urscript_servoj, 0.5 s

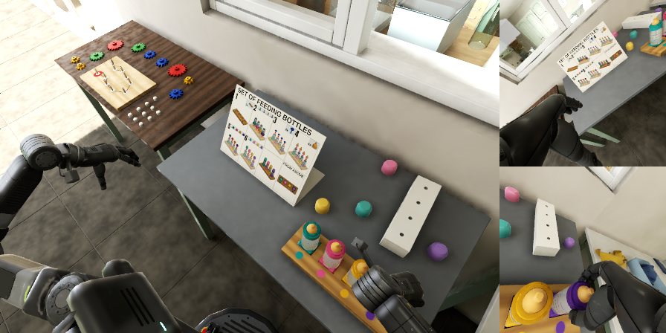R joints 117 77 -122 132 53 -91 107, 383 -380 145, -1 0 -100, 64 -77 0, 50, tips 16 13 124, 24 78 125, 6 78 125, -10 43 56, -22 42 51. L joints 101 103 -72 118 103 -77 -2, 330 433 293, 0 -1 -100, -94 34 0, 96, tips 15 12 123, 21 -106 124, 4 -106 125, -13 -107 122, -28 -104 102. Torso joints 279. Base. Camera 97 -199 974, 49 33 -81, 45 -89 -10
servoj([2.0414, 1.3357, -2.1255, 2.2951, 0.9289, -1.5804, 1.8644]) # right
rq_move(122) # right
set_thumb([0.016, 0.013, 0.124]) # right
set_index([0.024, 0.078, 0.125]) # right
set_middle([0.006, 0.078, 0.125]) # right
set_ring([-0.010, 0.043, 0.056]) # right
set_little([-0.022, 0.042, 0.051]) # right
servoj([1.7701, 1.8007, -1.2561, 2.0670, 1.8002, -1.3397, -0.0369]) # left
rq_move(0) # left
set_thumb([0.015, 0.012, 0.123]) # left
set_index([0.021, -0.106, 0.124]) # left
set_middle([0.004, -0.106, 0.125]) # left
set_ring([-0.013, -0.107, 0.122]) # left
set_little([-0.028, -0.104, 0.102]) # left
set_torso([0.279])
set_base([0.000, 0.000, 0.0000])

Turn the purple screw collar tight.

servoj([2.0285, 1.6654, -2.0428, 2.2264, 1.1635, -0.9822, 0.5855]) # right
rq_move(93) # right
set_thumb([0.016, 0.009, 0.124]) # right
set_index([0.024, 0.084, 0.125]) # right
set_middle([0.006, 0.085, 0.125]) # right
set_ring([-0.010, 0.041, 0.064]) # right
set_little([-0.022, 0.041, 0.055]) # right
servoj([1.7699, 1.7999, -1.2561, 2.0668, 1.7992, -1.3398, -0.0364]) # left
set_base([0.000, 0.000, 0.0002])
